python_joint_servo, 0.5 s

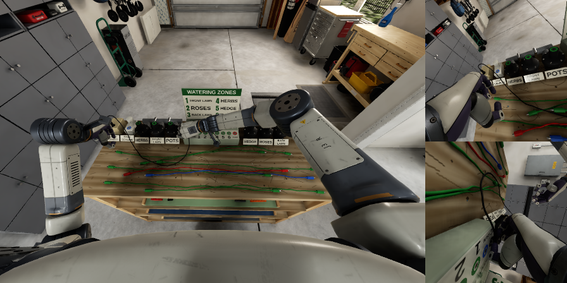R joints 83 1 -131 60 40 19 -9, 632 151 940, 67 42 -62, -53 85 0, 10, tips 18 29 107, 18 65 108, 6 43 74, -10 40 66, -21 39 59. L joints 7 30 19 121 27 -97 21, 482 409 1049, 4 -10 -99, -93 -37 0, 10, tips 17 -29 107, 17 -65 108, 6 -43 74, -10 -40 66, -22 -39 60. Torso joints 819. Base. Head 0 53. Camera 124 0 1522, 60 0 -80, 0 -100 0
right.servo_j([1.454, 0.011, -2.285, 1.046, 0.694, 0.325, -0.154])
right.gripper.move(0.010)
right.move_thumb(0.018, 0.029, 0.107)
right.move_index(0.018, 0.065, 0.108)
right.move_middle(0.006, 0.043, 0.074)
right.move_ring(-0.010, 0.040, 0.066)
right.move_little(-0.021, 0.039, 0.059)
left.servo_j([0.130, 0.521, 0.327, 2.116, 0.469, -1.688, 0.368])
left.gripper.move(0.010)
left.move_thumb(0.017, -0.029, 0.107)
left.move_index(0.017, -0.065, 0.108)
left.move_middle(0.006, -0.043, 0.074)
left.move_ring(-0.010, -0.040, 0.066)
left.move_little(-0.022, -0.039, 0.060)
torso.move(0.819)
base.move(0.000, 0.000, 0.000)
head.move(-0.001, 0.926)

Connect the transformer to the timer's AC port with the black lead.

right.servo_j([1.438, 0.011, -2.275, 1.030, 0.668, 0.327, -0.142])
right.gripper.move(0.002)
right.move_thumb(0.017, 0.034, 0.106)
right.move_index(0.018, 0.060, 0.108)
right.move_little(-0.021, 0.039, 0.060)
left.servo_j([0.132, 0.522, 0.327, 2.115, 0.470, -1.689, 0.368])
left.gripper.move(0.011)
left.move_thumb(0.018, -0.029, 0.107)
left.move_index(0.017, -0.065, 0.107)
left.move_little(-0.021, -0.039, 0.059)
